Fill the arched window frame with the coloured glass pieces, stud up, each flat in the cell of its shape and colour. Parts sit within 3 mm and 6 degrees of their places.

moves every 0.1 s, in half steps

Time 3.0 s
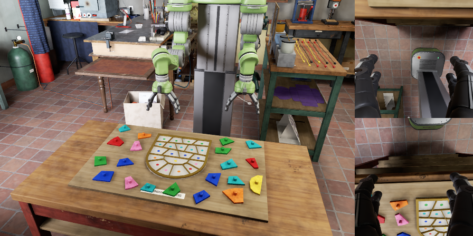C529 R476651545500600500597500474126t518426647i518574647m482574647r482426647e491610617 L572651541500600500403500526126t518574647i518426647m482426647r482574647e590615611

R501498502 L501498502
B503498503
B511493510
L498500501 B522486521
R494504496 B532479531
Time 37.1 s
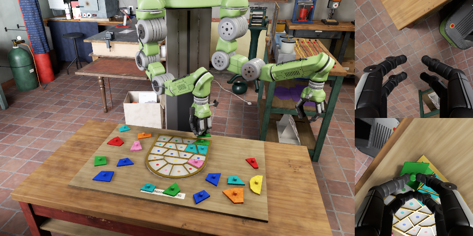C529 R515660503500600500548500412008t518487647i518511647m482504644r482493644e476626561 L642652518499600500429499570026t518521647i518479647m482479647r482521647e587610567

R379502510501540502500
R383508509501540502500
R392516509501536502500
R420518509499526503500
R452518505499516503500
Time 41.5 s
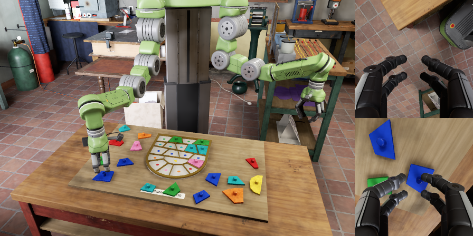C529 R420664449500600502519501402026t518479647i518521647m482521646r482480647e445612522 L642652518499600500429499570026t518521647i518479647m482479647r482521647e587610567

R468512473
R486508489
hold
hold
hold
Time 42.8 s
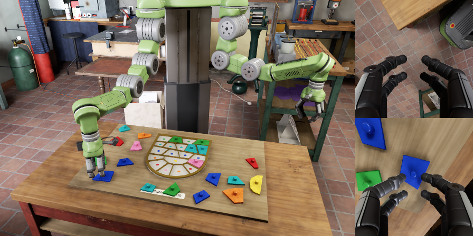C529 R418666446500600500519500402026t518479647i518521647m482521646r482480647e443610519 L642652518499600500429499570026t518521647i518479647m482479647r482521647e587610567

R502508504t500505500i500495500m500496500r500505500
R502516504
R502514504t500505500i500495500m500496500r500505500
R501508502t500505500i500495500m500496500r500505500
R501504502t500505500i500495500m500496500r500505500
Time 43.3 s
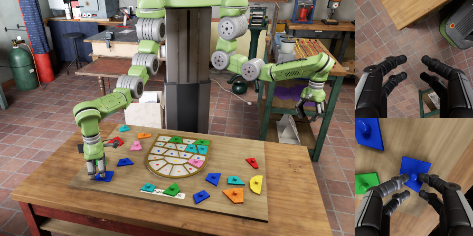C529 R418669446500600500519500402016t518484647i518516647m482517646r482485647e443612519 L642652518499600500429499570026t518521647i518479647m482479647r482521647e587610567

Rt500505500i500495500m500496500r500505500
Rt500501500i500499500m500496500
Rm500496500
Rt500506497i500491496m500494497r500507497
R499498503t500512495i500484493m500488494r500514493
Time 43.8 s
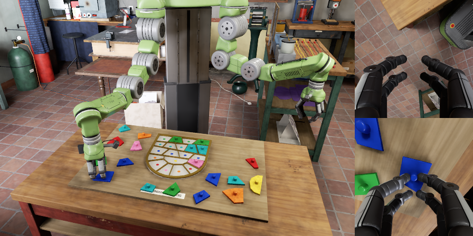C529 R418669446500600500519500402010t518487647i518513647m482510646r482491646e443612519 L642652518499600500429499570026t518521647i518479647m482479647r482521647e587610567

R499484503t500515493i500479490m500484492r500518491
R502470504m500487494r500514493
R507464506500492500500
R513464509500480500500
R527472516500458500500
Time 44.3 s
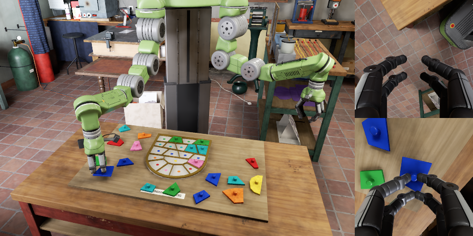C529 R419663447500600500526500403008t518489646i518512646m482507644r482496644e444610520 L642652518499600500429499570026t518521647i518479647m482479647r482521647e587610567

R539482522500440500500
R545492525500430500500
R550496527502426499500
R551498529502424499500
R552498531500424500500
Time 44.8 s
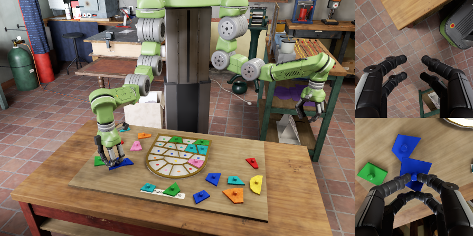C529 R432660453500600500579500439008t518489646i518512646m482507644r482496644e450613527 L642652518499600500429499570026t518521647i518479647m482479647r482521647e587610567

R555500532500424500500
R553500533502426499500
R554498534502426499500
R555498536502424499500
R555500538502424499500
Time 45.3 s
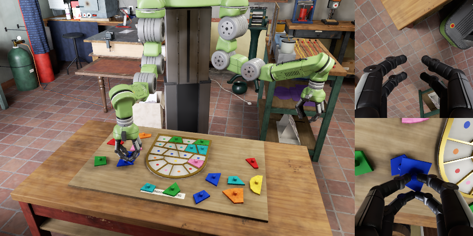C529 R447660462500600500600500506008t518489646i518512646m482507644r482496644e457614537 L642652518499600500429499570026t518521647i518479647m482479647r482521647e587610567

R554500539500424500500
R553498542500424500500
R551498542502424499500
R552500544502424499500
R550500545502426499500
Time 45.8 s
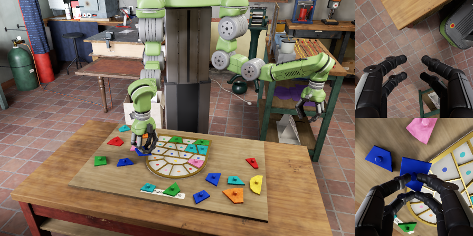C529 R462660473500600499571501570008t518489646i518512646m482507644r482496644e463614548 L642652518499600500429499570026t518521647i518479647m482479647r482521647e587610567

R548498546502426499500
R548500546500424500500
R544508546499428498500e509510538
R537514542502434499500e506512532
R525516530502452499500
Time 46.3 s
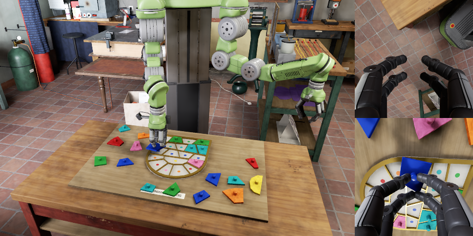C529 R475662484500600500511500599008t518489646i518512646m482507644r482496644e466615560 L642652518499600500429499570026t518521647i518479647m482479647r482521647e587610567

R516516519502470499500
R507512510
R500504504500496500500
hold
hold
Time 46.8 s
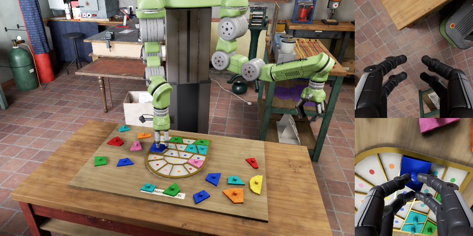C529 R477664487500600500497500600008t518489646i518512646m482507644r482496644e466616562 L642652518499600500429499570026t518521647i518479647m482479647r482521647e587610567

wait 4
R496498502
hold
hold
hold
R500504500500504500500
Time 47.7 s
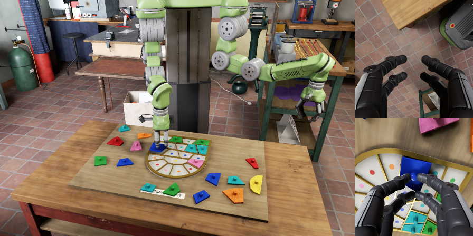C529 R476664487500600500497500600008t518489646i518512646m482507644r482496644e466616562 L642652518499600500429499570026t518521647i518479647m482479647r482521647e587610567

R500508500500508500500
R500510500
R499512503
R499512503
R499510503
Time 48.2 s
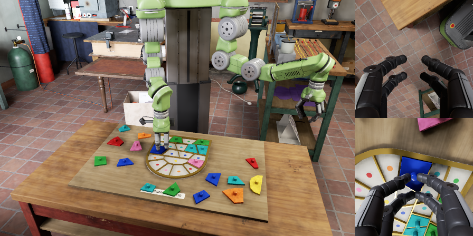C529 R477668487500600500501500600008t518489646i518512646m482507644r482496644e466618562 L642652518499600500429499570026t518521647i518479647m482479647r482521647e587610567

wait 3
Rt500507497i500489496m500494497r500506497
R496498502t500499500i500499500m500499500r500501500
Ri500501500m500501500r500499500
Rt500499500i500502500m500501500r500499500
Rt500499500i500502500m500502500r500498500
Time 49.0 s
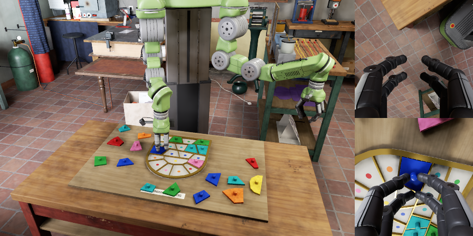C529 R477668487500600500501500600012t518487647i518514647m482509644r482494644e466618562 L642652518499600500429499570026t518521647i518479647m482479647r482521647e587610567

R499496503t500498500i500502500m500503500r500497500
R499484503t500493500i500507500m500509501r500489501
R496474502i500505500m500509502r500488502
R486474498i500504500m500508502r500490502
R471480494t500498500r500494501
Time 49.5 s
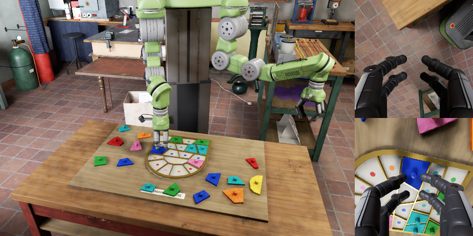C529 R476664486500600500501500600025t518480647i518520647m482518646r482483646e466616561 L642652518499600500429499570026t518521647i518479647m482479647r482521647e587610567

R445488486499498498500
R418496481m500502500r500498500
R403498477500496500500
R398498475
R395500474499496503500
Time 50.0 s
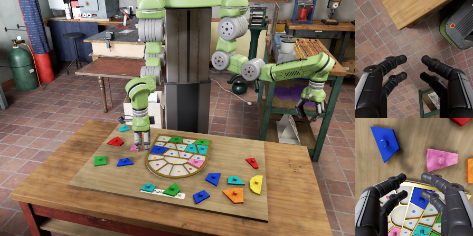C529 R454662481501600500498500600026t518479647i518521647m482521646r482479646e461614556 L642652518499600500429499570026t518521647i518479647m482479647r482521647e587610567

R395500474499496503500
R398498475498496501500
R400498474498496501500
R402504475499496503500
R410510478499496503500
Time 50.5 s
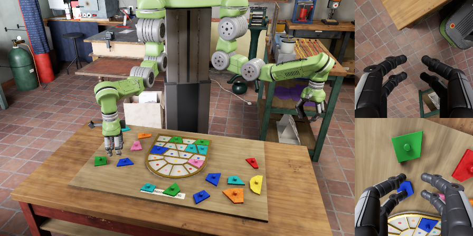C529 R427663474501600500494500600026t518479647i518521647m482521646r482479646e451611546 L642652518499600500429499570026t518521647i518479647m482479647r482521647e587610567

R435514484
R461514492
R484508499
R496500502
R501500502
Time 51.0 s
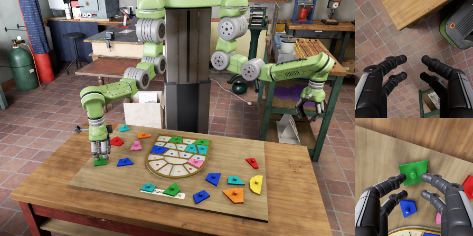C529 R416666471500600500494500600026t518479647i518521647m482521646r482479646e447611542 L642652518499600500429499570026t518521647i518479647m482479647r482521647e587610567

hold
Rt500503500i500497500m500498500r500502500
R501508502t500505500i500494500m500496500r500504500
R503518501t500505500m500496500r500504500
R503518501t500505500i500494500m500496500r500505500
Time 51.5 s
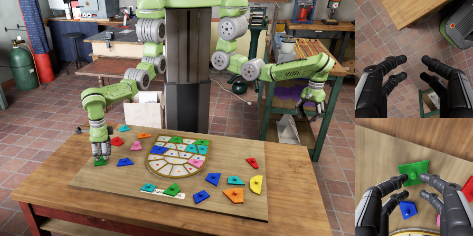C529 R417668471500600500493500600017t518483647i518516647m482518646r482482646e447612542 L642652518499600500429499570026t518521647i518479647m482479647r482521647e587610567

R501510502t500505500i500494500m500496500r500505500
Rt500505500i500495500m500496500r500505500
Rt500501499i500499499m500496500r500505500
R501502502t500500499i500499499m500496500
Rt500503499i500496499m500499500r500501500
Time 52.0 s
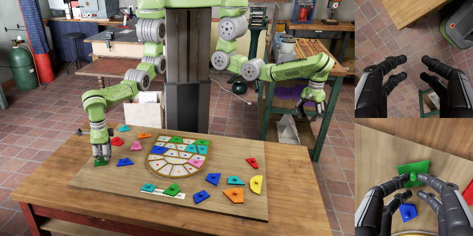C529 R417669471500600500494500600011t518486647i518513647m482513646r482489646e447613542 L642652518499600500429499570026t518521647i518479647m482479647r482521647e587610567

Rt500508498i500489497m500493497r500507497
R499498503t500513495i500482493m500487494r500514493
R499486503t500515493i500478490m500483492r500517491
R501472502m500488494
R507464497500508500500t500515494m500488494r500512494
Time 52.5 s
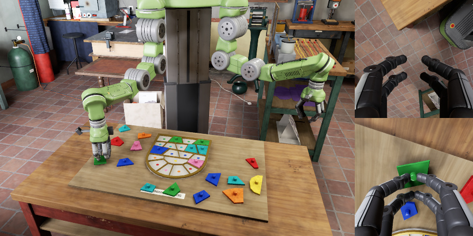C529 R417667471500600500493500600008t518488646i518512647m482506644r482495643e447611542 L642652518499600500429499570026t518521647i518479647m482479647r482521647e587610567

R517464490500520500500
R536470483500540500500
R552480478500558500500
R560488483499568498500
R565496492499570498500
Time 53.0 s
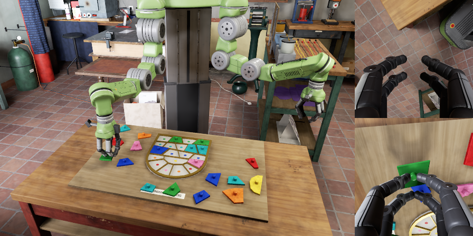C529 R428660466500600500535500594008t518488647i518512647m482506644r482495643e451611539 L642652518499600500429499570026t518521647i518479647m482479647r482521647e587610567

R567500506500572500500
R568498517500574500500
R569498529499574498500
R571498542501572497500
R570498555502572499500
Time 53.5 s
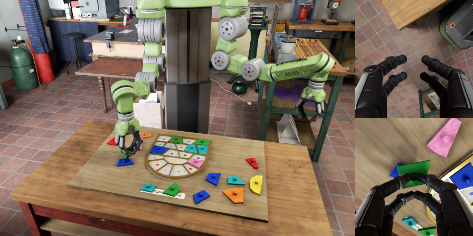C529 R447660471500600499586501551008t518488647i518512647m482506644r482495643e458617546 L642652518499600500429499570026t518521647i518479647m482479647r482521647e587610567

R571500566502574499500
R575502580501574497500e523512573
R576502592502572499500
R574508602502570499500
R568516603502564499500
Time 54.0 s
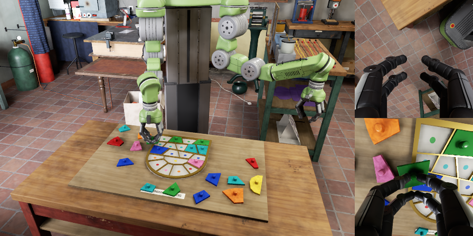C529 R465660491499600499600501491008t518488647i518512647m482506644r482495643e464623567 L642652518499600500429499570026t518521647i518479647m482479647r482521647e587610567

R551518580502546499500
R531518552502528499500
R514512525501514497500
Re499470512
R498502501502500499500
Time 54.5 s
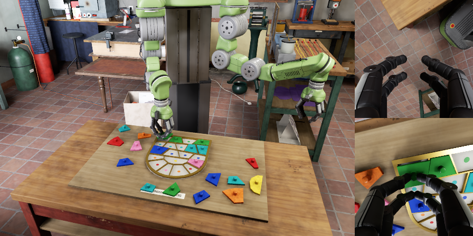C529 R476664506500600499592500460008t518488647i518512647m482506644r482495643e464628578 L642652518499600500429499570026t518521647i518479647m482479647r482521647e587610567

hold
hold
R497502504
R497506504500498500500
R496510502
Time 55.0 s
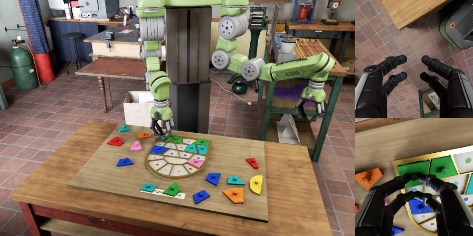C529 R476665506499600500592500461008t518488647i518512647m482506644r482495643e464628578 L642652518499600500429499570026t518521647i518479647m482479647r482521647e587610567

R498512501e500500504
R498512501e500498504
R499510503e500500504
Re499500503
hold
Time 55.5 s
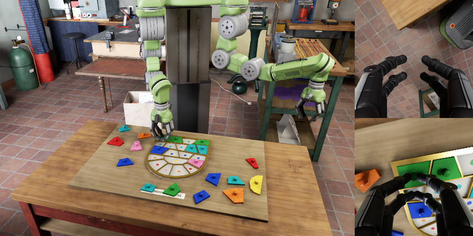C529 R476668506499600500592501461008t518488647i518512647m482506644r482495643e464628578 L642652518499600500429499570026t518521647i518479647m482479647r482521647e587610567

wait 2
Rt500508497i500489496m500494498r500506498
R498498501t500499500i500499500m500499500r500501500
Ri500501500m500501500r500499500
Rt500499500i500501500m500501500r500499500
R499498503t500499499i500502499m500502499r500498499
R499496503t500498499i500502499m500503499r500498499
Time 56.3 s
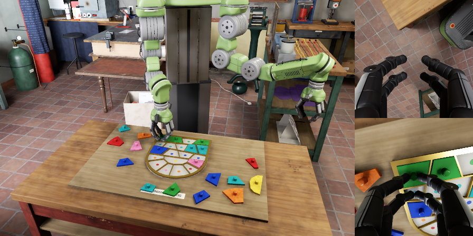C529 R476668506499600500592500461012t518486647i518514647m482508644r482493644e464628578 L642652518499600500429499570026t518521647i518479647m482479647r482521647e587610567

R498484501t500492499i500508499m500510501r500490501
R496472500t500493500i500507500m500510502r500489502
R483466492500504500500i500505500m500508502r500490502
R464468479500510500500t500499500m500505502r500494502
R429478458500516500500r500496501
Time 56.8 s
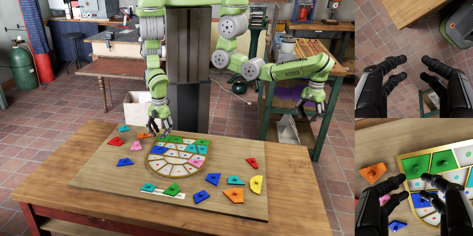C529 R472661503500600500591500458027t518479647i518521647m482519646r482481646e464624576 L642652518499600500429499570026t518521647i518479647m482479647r482521647e587610567

R400490443500524500500
R383498440500528500500m500501500
R378498442500530500500
R378492451498530501500
R380484461499530503500
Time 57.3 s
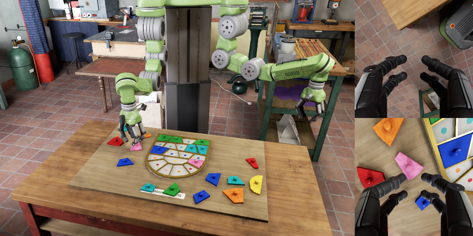C529 R442659488501600501577500436027t518479646i518521647m482521646r482479646e458621559 L642652518499600500429499570026t518521647i518479647m482479647r482521647e587610567

R383476473499530503500
R388472482499530503500
R394472490499530503500
R405474496498528501500
R432482501498520501500
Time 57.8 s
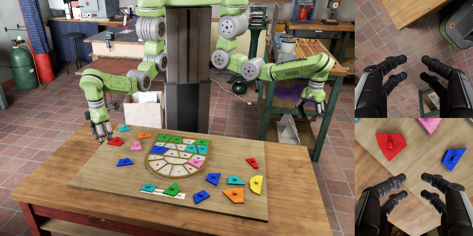C529 R413653483501600501557500418027t518479646i518521647m482521646r482479646e446615547 L642652518499600500429499570026t518521647i518479647m482479647r482521647e587610567

R458488504499512503500
R482494504499506503500
hold
R502498504
hold
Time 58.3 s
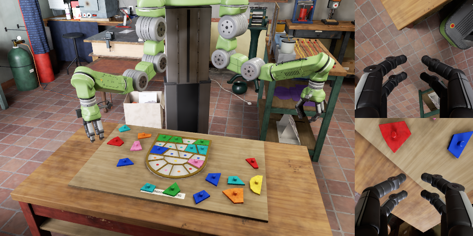C529 R407651484500600500552500415027t518479646i518521647m482521646r482479646e444615546 L642652518499600500429499570026t518521647i518479647m482479647r482521647e587610567

B500500499
B500500494
B500501483
B500503470
B501504458
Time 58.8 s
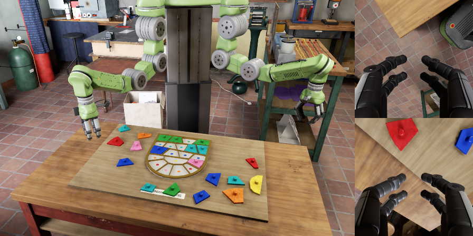C529 R402651489500600500548500412027t518479646i518521647m482521646r482479646e442615550 L638652512499600500432499574026t518521647i518479647m482479647r482521647e585610564

B501504448
B500505440
B500506433
R499498503 B501506428
B501506425
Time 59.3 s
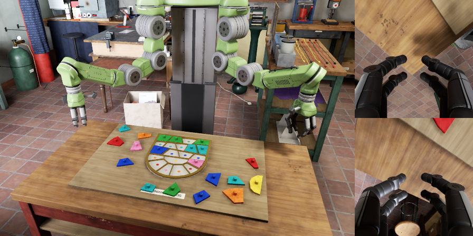C529 R381651517500600500526500403027t518479646i518521647m482521646r482479646e434615567 L616652485499600500451499587026t518521647i518479647m482479647r482521647e577610547

B501506424
B501506425
B500506428
B500505434
B500505442
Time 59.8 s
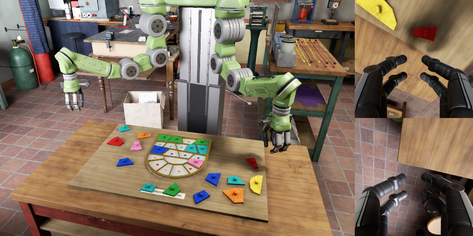C529 R366651552500600500501500400027t518479646i518521647m482521646r482479646e430615590 L586652461500600501475499597026t518521647i518479647m482479647r482521647e562609531

B501504451
B500503460
B500502472
B500501485
hold
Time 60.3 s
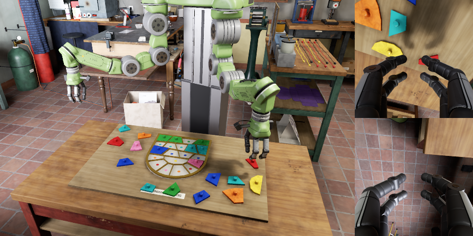C529 R362651575500600500485500401027t518479646i518521647m482521646r482479646e430615600 L564652452500600501490499600026t518521647i518479647m482479647r482521647e553610525

hold
hold
hold
L496518495
L488534488
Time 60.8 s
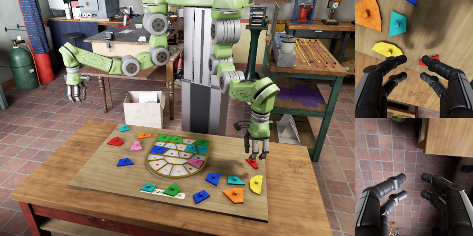C529 R362651575500600500485500401027t518479646i518521647m482521646r482479646e430615600 L564653451500600501490499599026t518521647i518479647m482479647r482521647e553610524

L473538475500502500500e492528479
L461534463
L455528457497502499500
L458520458497502499500
L469518472
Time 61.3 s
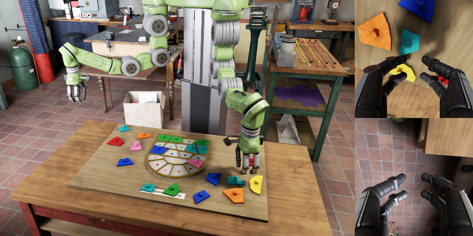C529 R362651575500600500485500401027t518479646i518521647m482521646r482479646e430615600 L554662441500600501492499600026t518521647i518479647m482479647r482521647e550614517

L482514484
L493508494
hold
hold
hold
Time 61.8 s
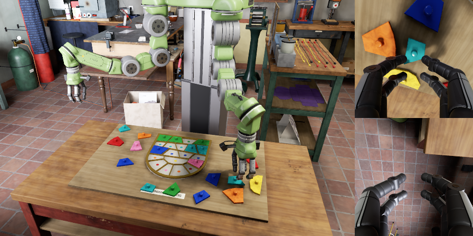C529 R362651575500600500485500401027t518479646i518521647m482521646r482479646e430615600 L551664439500600500492500600026t518521647i518479647m482479647r482521647e549615515

hold
hold
hold
L502498504
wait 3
L496514500t500495500i500505500m500505500r500495500
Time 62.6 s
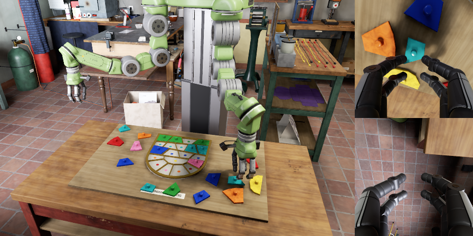C529 R362651575500600500485500401027t518479646i518521647m482521646r482479646e430615600 L552664439500600500492500600026t518521647i518479647m482479647r482521647e549615515

L493528499
L496524500t500495500i500505500m500505500r500495500
L501514502t500495500i500505500m500505500r500495500
L501506502t500495500i500505500m500505500r500495500
Lt500495500i500505500m500505500r500495500
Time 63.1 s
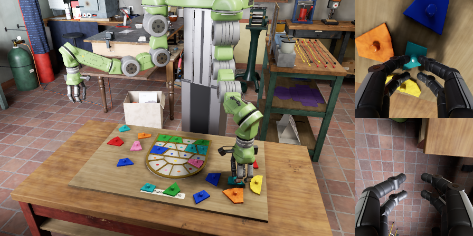C529 R362651575500600500485500401027t518479646i518521647m482521646r482479646e430615600 L550669439500600500492500600011t518513647i518486647m482486647r482514647e549617515

Lt500497499i500505498m500505498r500495498
Lt500492496i500513494m500511495r500489495
Lt500488493i500520490m500516491r500484491
L501496502t500487494m500514493r500486493
L501484502t500486494i500520491m500513494r500487494
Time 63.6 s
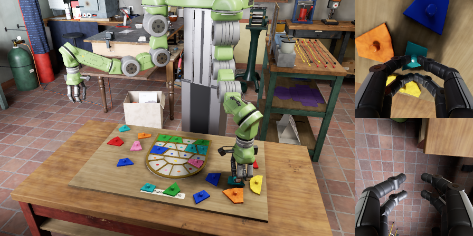C529 R362651575500600500485500401027t518479646i518521647m482521646r482479646e430615600 L550669439500600500492500600008t518512646i518488646m482494643r482506643e549617515

L499470503
L489464510500502500500
L476464520500504500500
L452472538500506500500
L429480555500508500500
